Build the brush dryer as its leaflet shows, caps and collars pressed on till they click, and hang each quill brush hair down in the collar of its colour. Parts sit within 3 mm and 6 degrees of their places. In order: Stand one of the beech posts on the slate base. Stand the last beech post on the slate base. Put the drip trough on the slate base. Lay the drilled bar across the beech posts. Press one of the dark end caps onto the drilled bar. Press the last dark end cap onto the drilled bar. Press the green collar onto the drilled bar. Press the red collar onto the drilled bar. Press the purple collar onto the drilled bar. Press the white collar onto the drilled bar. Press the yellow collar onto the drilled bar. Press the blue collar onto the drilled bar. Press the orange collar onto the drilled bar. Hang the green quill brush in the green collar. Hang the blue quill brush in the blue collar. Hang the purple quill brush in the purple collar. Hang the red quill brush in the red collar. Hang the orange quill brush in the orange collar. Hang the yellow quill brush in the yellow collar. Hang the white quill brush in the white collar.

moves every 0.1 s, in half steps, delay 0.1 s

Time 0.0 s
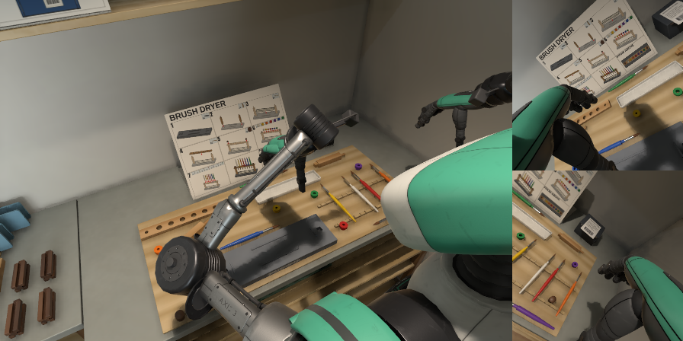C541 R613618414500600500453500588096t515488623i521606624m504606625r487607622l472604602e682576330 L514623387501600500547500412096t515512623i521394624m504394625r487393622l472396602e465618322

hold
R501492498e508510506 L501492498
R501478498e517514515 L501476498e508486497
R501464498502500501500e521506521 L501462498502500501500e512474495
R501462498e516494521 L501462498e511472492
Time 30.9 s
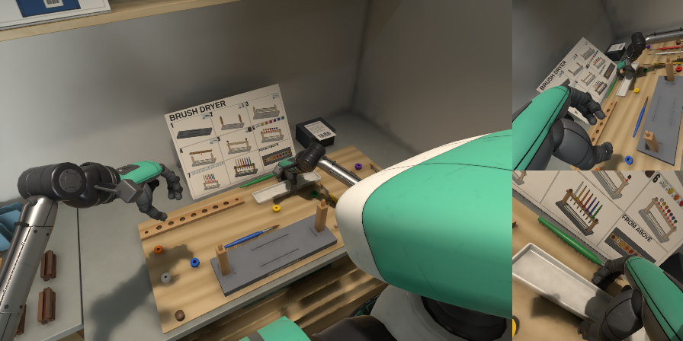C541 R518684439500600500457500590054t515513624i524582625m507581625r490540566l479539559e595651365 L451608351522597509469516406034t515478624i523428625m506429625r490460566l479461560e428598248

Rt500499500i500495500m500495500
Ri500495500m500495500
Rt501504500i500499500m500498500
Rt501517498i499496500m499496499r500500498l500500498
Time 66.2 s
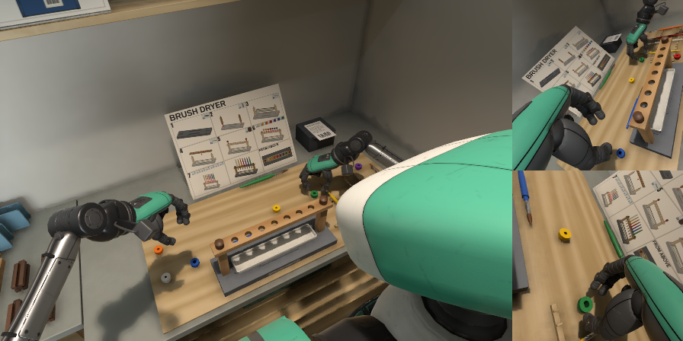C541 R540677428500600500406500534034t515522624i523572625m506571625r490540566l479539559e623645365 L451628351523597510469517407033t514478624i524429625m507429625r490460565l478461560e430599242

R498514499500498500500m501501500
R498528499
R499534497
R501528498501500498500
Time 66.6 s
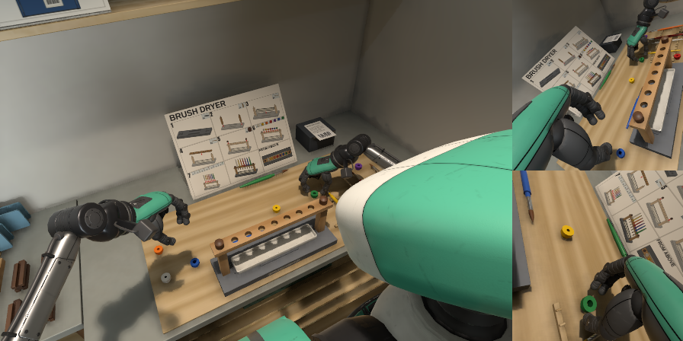C541 R540681428500600500406500533035t515522624i523572625m507572625r490540566l479539559e622646365 L451628351523597510469517407033t514478624i524429625m507429625r490460565l478461560e430599242

R500518500
R500506500
hold
hold
Rt500503500i500499500m500497500
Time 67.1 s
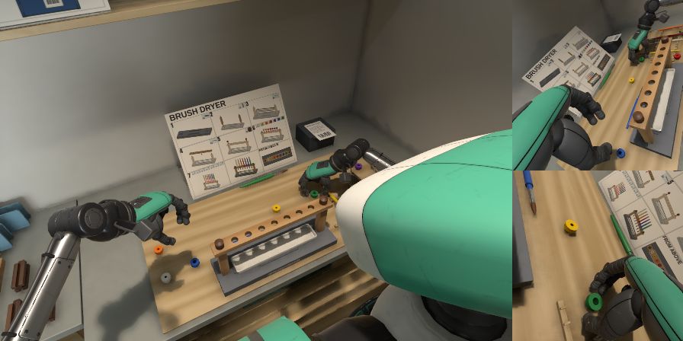C541 R540684427501600500406500533035t515522624i523572625m507572625r490540566l479539559e622647364 L451628351523597510469517407033t514478624i524429625m507429625r490460565l478461560e430599242

Rt500505500i500496500m500495500
Rt500505500
Rt500505500i500496500m500495500
Rt500504500i500496500m500495500
Rt500504500m500495500
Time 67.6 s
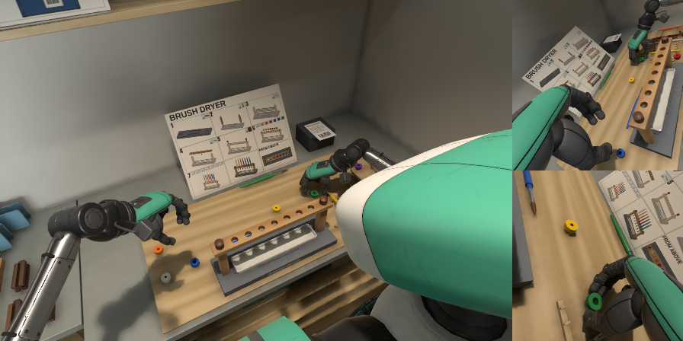C541 R540684427501600500406500533025t515527624i523568625m507567625r490540566l479539559e622647364 L451628351523597510469517407033t514478624i524429625m507429625r490460565l478461560e430599242

Rt500504500i500496500m500495500
Rt500499500i500496501m499500500
R500498500i500496500
R500484500t500502499i500499500m500498499
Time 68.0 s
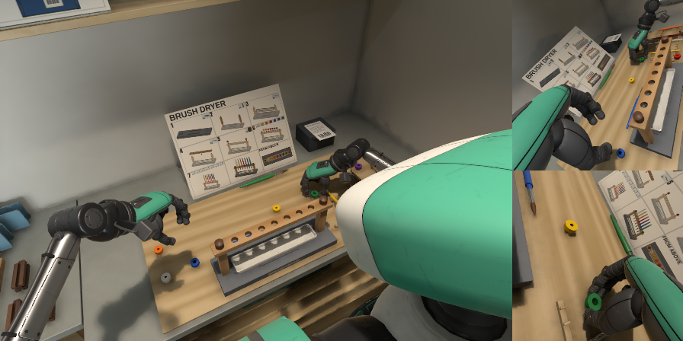C541 R540684427501600500406500533020t515528625i524563626m506564626r490540566l479539559e622647364 L451628351523597510469517407033t514478624i524429625m507429625r490460565l478461560e430599242

R500464500497502501500t501509498i500499499m500495498r500500499
R500436496494508504500t501512497i500498499m500494498r500500497l500500498
R499416488488512506500t501510498l501500497
R495404478486516506500t501510498i499496499m500494498r500500497
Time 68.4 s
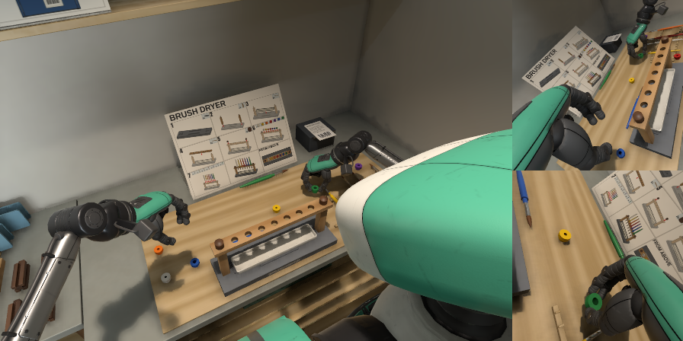C541 R540675427499600498407500536018t515530624i524563625m506563625r490540564l479539558e623645365 L451628351523597510469517407033t514478624i524429625m507429625r490460565l478461560e430599242

R491406463483520507500t501511498m500493498r500500497l501501497
R487414445480520508500t500512497i499495499r500500497
R484424432482520509500t500513496i499494498m500492497r500500497l500500498
R481438420485518508500t500515495m499491496r500500497l500500498
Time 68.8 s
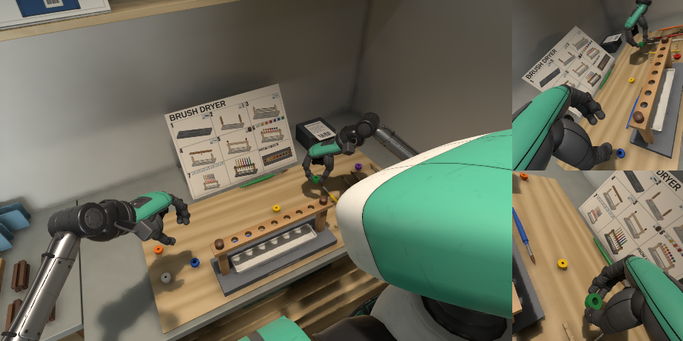C541 R537656418492599486413500549017t515531625i524562625m506563626r490540561l479540555e624642367 L451628351523597510469517407033t514478624i524429625m507429625r490460565l478461560e430599242

R478448412488514507500i499494498l500500498
R476456406491508505500r500501498l500501498
R475464406t501514496e491510496
R476478413
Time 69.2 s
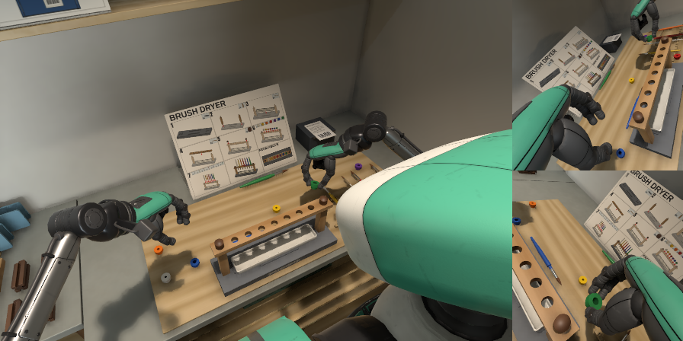C541 R533646399486597481418499557016t515531624i524562625m506563625r490540558l479540552e625643366 L451628351523597510469517407033t514478624i524429625m507429625r490460565l478461560e430599242

R480492426r499501499l500501499
R489514450
R494528475
R497524492498500499500r500501499l500501499
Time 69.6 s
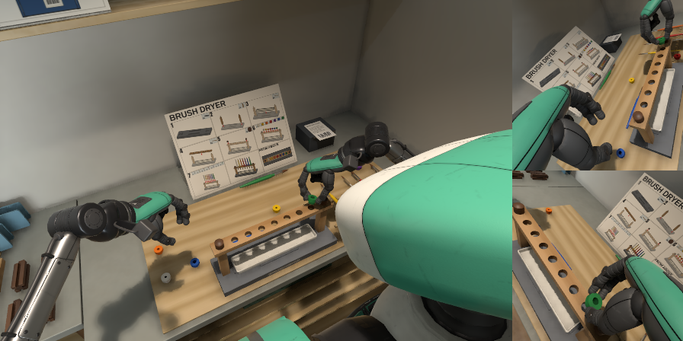C541 R529646386486597481417500556016t515531624i524562625m506563625r490541557l478541551e624646364 L451628351523597510469517407033t514478624i524429625m507429625r490460565l478461560e430599242

hold
hold
hold
R502506501
R501512503501500503500
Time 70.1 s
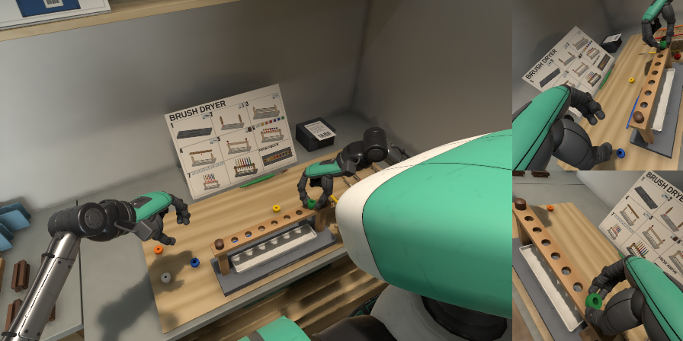C541 R529648386487597480417500556016t515531624i524562625m506563625r490542556l478542551e625647363 L451628351523597510469517407033t514478624i524429625m507429625r490460565l478461560e430599242

R503510504
R503504504
R503502504503500499500
R501502503506500496500
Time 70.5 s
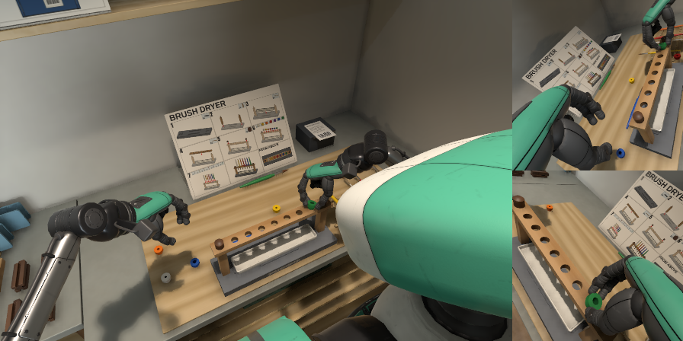C541 R529650386486597480417499556016t515531624i524562625m506563625r490542556l478542551e626647362 L451628351523597510469517407033t514478624i524429625m507429625r490460565l478461560e430599242

R498500499514500489500
R496500494523500484500
R494500490527500482500
R494500490523500484500
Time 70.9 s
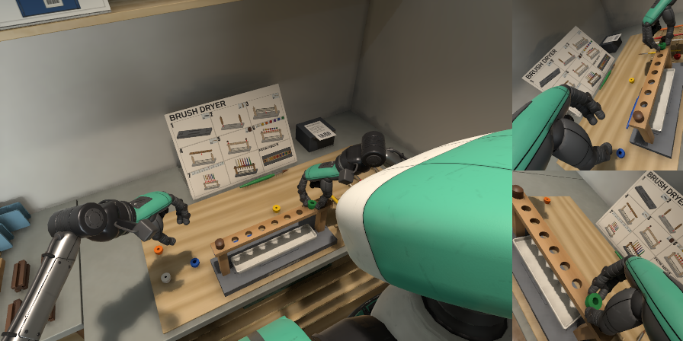C541 R529650387492599490417499556016t515531624i524562625m506563625r490542556l478542551e625646363 L451628351523597510469517407033t514478624i524429625m507429625r490460565l478461560e430599242

R496500494513500491500
R499500497
hold
hold
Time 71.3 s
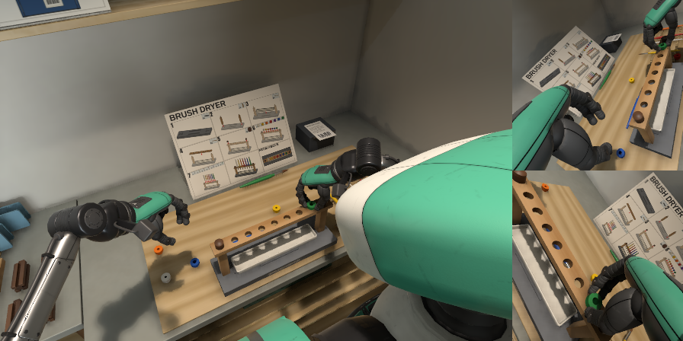C541 R529650386499600501417499556016t515531624i524562625m506563625r490542556l478542551e623645365 L451628351523597510469517407033t514478624i524429625m507429625r490460565l478461560e430599242

Rt500507498i499497499m500496499
Rt499500500i500499500m500499500
Rt500499500i500501500m500501500
Rt500499500i500502500m500502500
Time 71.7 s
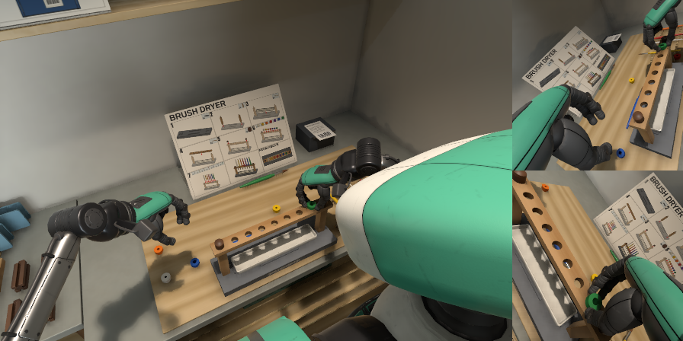C541 R529650386499600500417499556019t515530625i524563625m505563626r490542556l478542551e623645365 L451628351523597510469517407033t514478624i524429625m507429625r490460565l478461560e430599242

Rt500499500i500503500m500502500
Rt500498500i500503500m500503500
Rt500494500i500506500m500506500r500500503l500498503
Rr500499504l500499503
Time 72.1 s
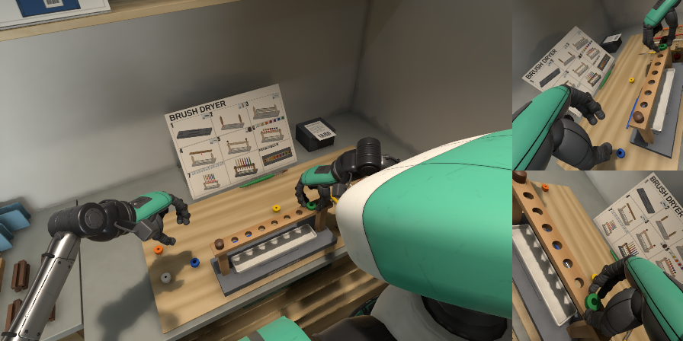C541 R529650386499600500417499556024t515528625i524566625m506566626r490542556l478542551e623645365 L451628351523597510469517407033t514478624i524429625m507429625r490460565l478461560e430599242

Rr500497505l501498506
Rm501501499r500499505l501500504
Rr500500504l500500503
Rr500501503l500500502
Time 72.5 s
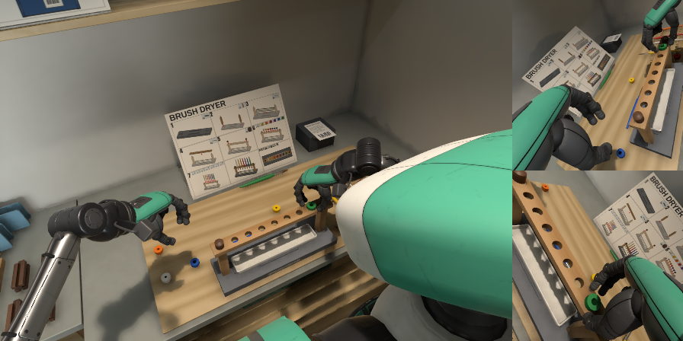C541 R529650386499600500417499556033t515523625i524570625m506571625r490540562l479540557e623645365 L451628351523597510469517407033t514478624i524429625m507429625r490460565l478461560e430599242

Rr500500502
Rr500500502
R497494501l500500501
R494482504r500500501
R484478510
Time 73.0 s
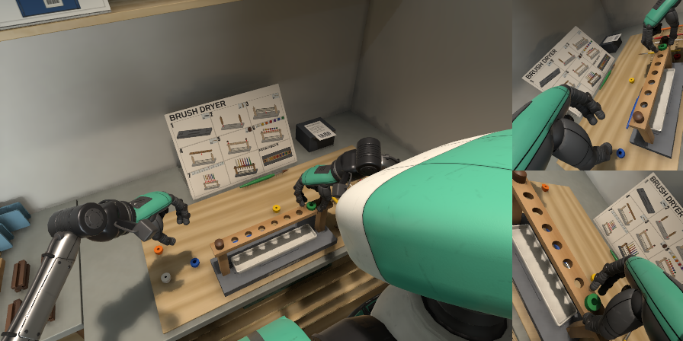C541 R529650386499600500417499556033t515523625i524570625m506571625r490541565l478540558e622645366 L451628351523597510469517407033t514478624i524429625m507429625r490460565l478461560e430599242

R473486518l501499501
R473500520
R483512512
R496514505
